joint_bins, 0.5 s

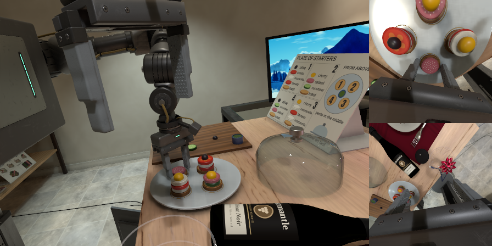R joints 137 31 -115 122 -69 34 -141, 431 -213 305, 0 0 -100, -64 -77 0, 110. L joints 96 17 -115 117 -67 -6 134, 426 133 33, 1 0 -100, -81 -59 -1, 53. Torso joints 803. Base. Camera 464 -451 349, 0 95 -30, 99 -5 -15

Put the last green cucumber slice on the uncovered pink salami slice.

128 127 128 128 128 128 128 255 145 158 132 136 122 145 107 135 128 128 128 128
